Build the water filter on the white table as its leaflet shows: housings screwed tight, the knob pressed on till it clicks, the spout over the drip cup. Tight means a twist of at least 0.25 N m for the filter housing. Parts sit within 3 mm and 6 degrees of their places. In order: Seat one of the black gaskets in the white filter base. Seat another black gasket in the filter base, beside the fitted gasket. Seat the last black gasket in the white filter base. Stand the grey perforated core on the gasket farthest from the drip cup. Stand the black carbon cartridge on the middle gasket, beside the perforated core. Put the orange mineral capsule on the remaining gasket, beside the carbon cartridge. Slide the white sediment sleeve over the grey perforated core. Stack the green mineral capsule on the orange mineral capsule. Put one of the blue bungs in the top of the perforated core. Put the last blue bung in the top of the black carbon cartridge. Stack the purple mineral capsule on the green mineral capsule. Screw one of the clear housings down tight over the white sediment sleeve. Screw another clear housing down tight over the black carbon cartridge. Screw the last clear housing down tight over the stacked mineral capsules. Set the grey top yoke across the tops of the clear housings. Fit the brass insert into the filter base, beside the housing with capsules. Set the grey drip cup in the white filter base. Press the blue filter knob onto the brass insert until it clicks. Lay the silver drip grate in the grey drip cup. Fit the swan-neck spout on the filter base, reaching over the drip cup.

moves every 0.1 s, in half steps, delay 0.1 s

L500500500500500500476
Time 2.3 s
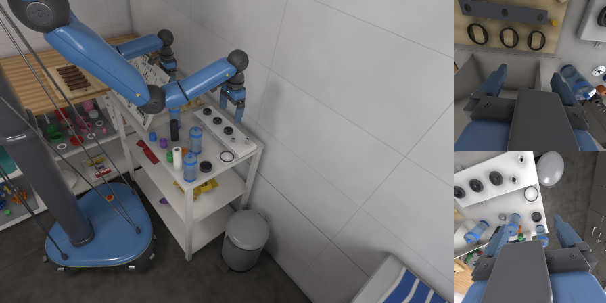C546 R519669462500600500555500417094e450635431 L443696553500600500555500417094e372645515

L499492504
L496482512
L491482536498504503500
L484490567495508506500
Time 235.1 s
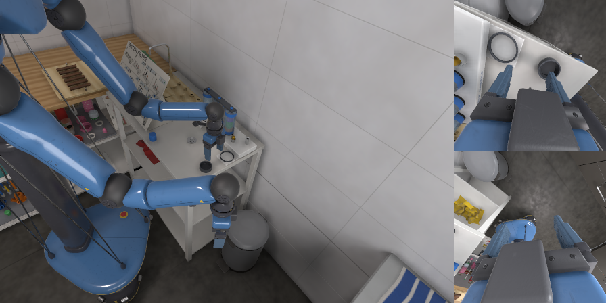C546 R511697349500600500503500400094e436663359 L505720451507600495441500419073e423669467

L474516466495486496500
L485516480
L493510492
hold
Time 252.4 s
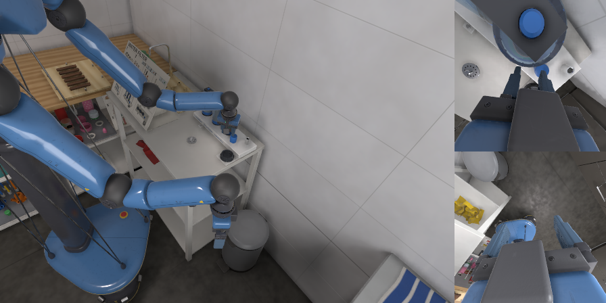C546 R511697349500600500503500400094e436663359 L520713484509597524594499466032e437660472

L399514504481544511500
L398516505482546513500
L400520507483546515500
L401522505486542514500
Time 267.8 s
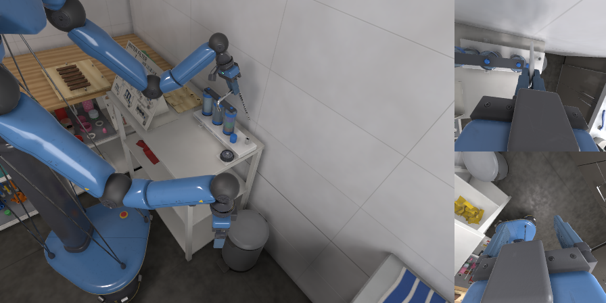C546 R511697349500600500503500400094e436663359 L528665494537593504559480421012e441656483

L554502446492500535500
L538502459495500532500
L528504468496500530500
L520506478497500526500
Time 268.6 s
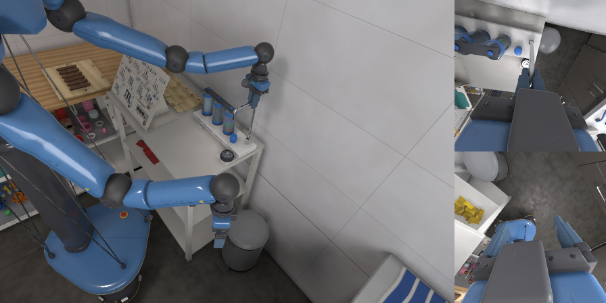C546 R511697349500600500503500400094e436663359 L543668478498600498563500422012e465621477

hold
hold
hold
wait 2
L500502500502502501500
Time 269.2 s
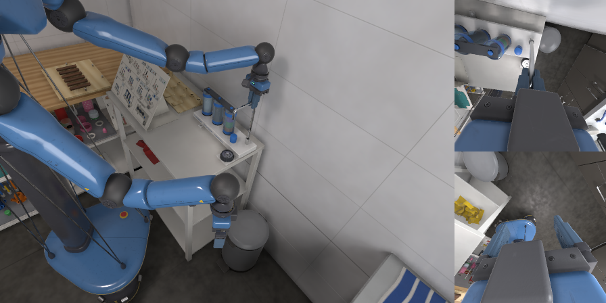C546 R511697349500600500503500400094e436663359 L543668478498600498563499422012e465621477

L500508500
L500510500502500501500
L499510502
L500508500
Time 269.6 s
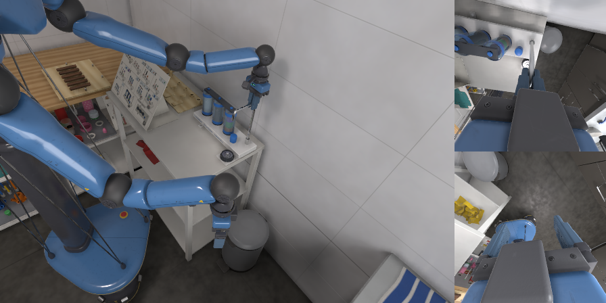C546 R511697349500600500503500400094e436663359 L543670478497600499563501422012e465620477

L500510500
L499510502
L499508502
L500508500
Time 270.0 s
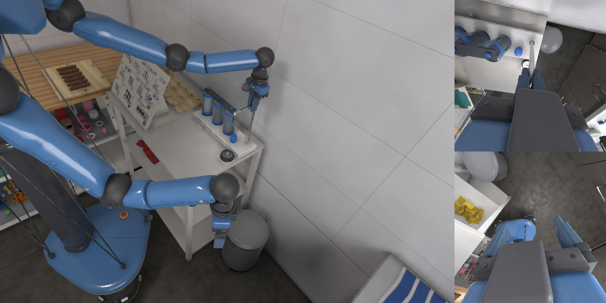C546 R511697349500600500503500400094e436663359 L543672478497600499563501422012e465620477

L500510500
L500508500
L500508500
L500508500
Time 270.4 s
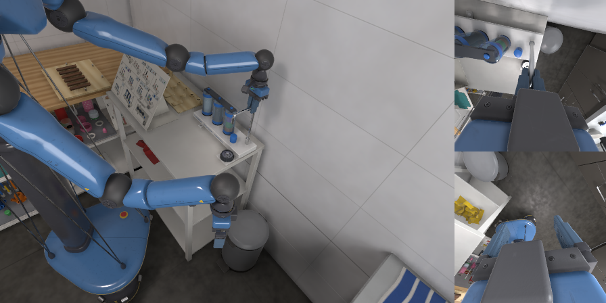C546 R511697349500600500503500400094e436663359 L543674478497600499563501422012e465620477

L500510500
L499510502
L499508502
L500508500500500500510
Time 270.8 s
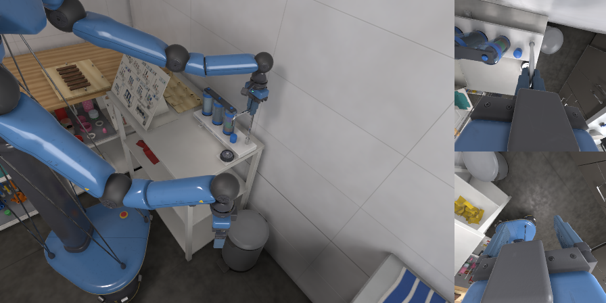C546 R511697349500600500503500400094e436663359 L543677478497600499563501422012e465621477

L500506500500500500509
L500502500
hold
hold
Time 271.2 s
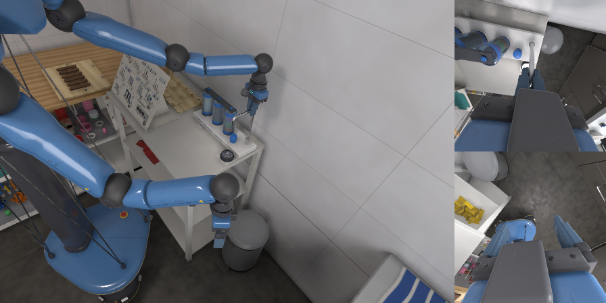C546 R511697349500600500503500400094e436663359 L543678478497600499563501422014e465620477

hold
hold
hold
hold
L498484499
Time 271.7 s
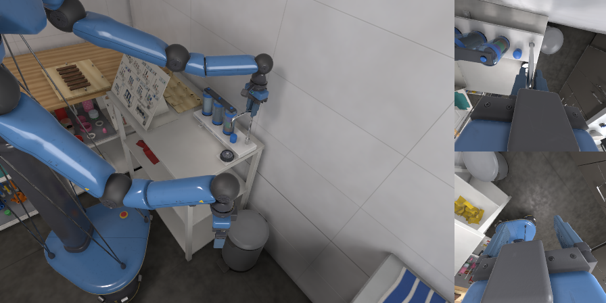C546 R511697349500600500503500400094e436663359 L543678478497600499563501422021e465620477

L500468500
L500454500501500493500
L499446502501500486540
L489454501501500480540
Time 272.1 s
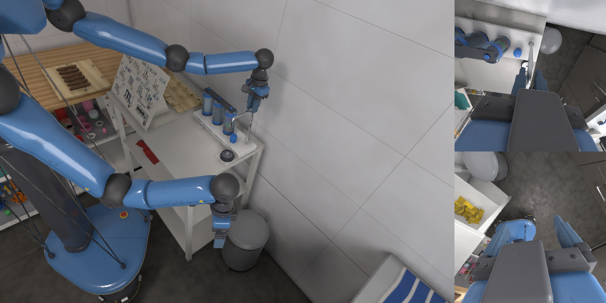C546 R511697349500600500503500400094e436663359 L544671478500600499563499422021e464622477

L479464501502500476540
L468474502501500473540
L456482501501500470500
L445488502502500468500
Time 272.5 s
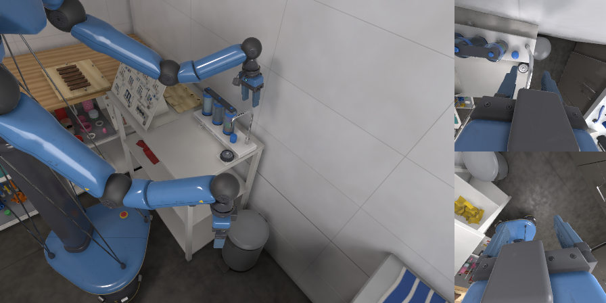C546 R511697349500600500503500400094e436663359 L540663479518598500561489422059e456638476

L438488501501500467500
L428484501502500463500
L418482501503500458500
L409482501503500458500
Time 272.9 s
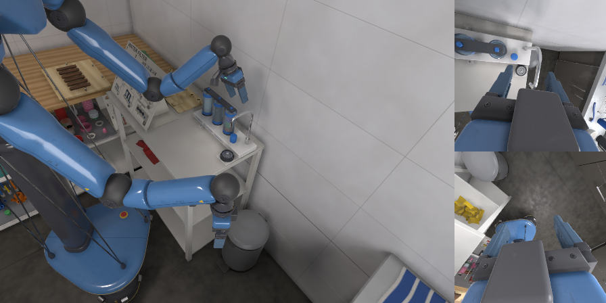C546 R511697349500600500503500400094e436663359 L526659479544590501556474422070e439658476

L411480503503500458500
L422480501502500463500
L438484501503500471500
L458490502502500481500
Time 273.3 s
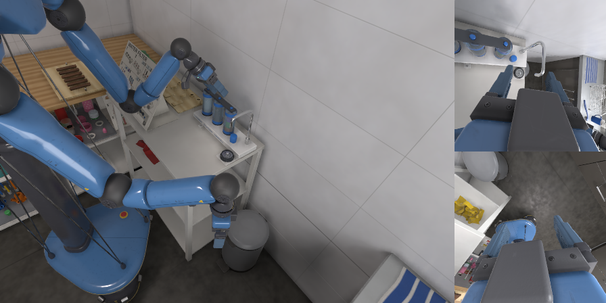C546 R511697349500600500503500400094e436663359 L507655479570572503546459421070e414674476

L476496501500500490500
L490498500499500494500
hold
hold
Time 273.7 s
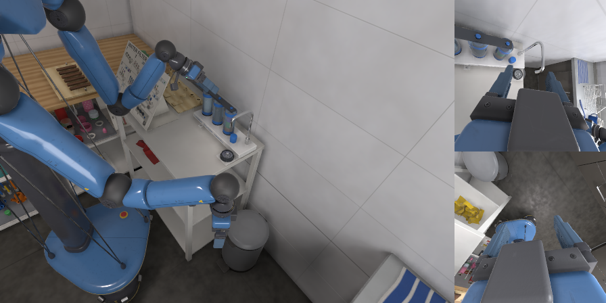C546 R511697349500600500503500400094e436663359 L500653480576564503541455421070e405677475

L500500500
hold
hold
hold
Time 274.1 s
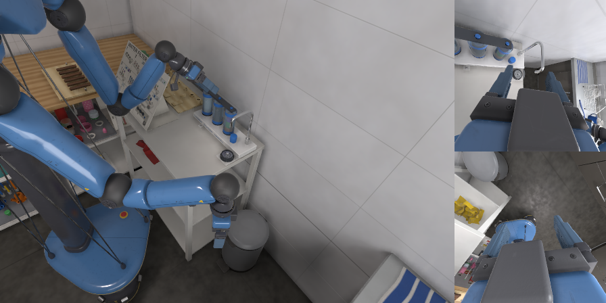C546 R511697349500600500503500400094e436663359 L500653479577564503541455421070e404677475

hold
hold
hold
hold
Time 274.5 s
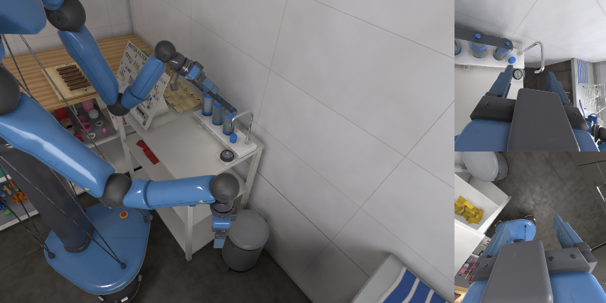C546 R511697349500600500503500400094e436663359 L500653479577564503541455421070e404677475

done
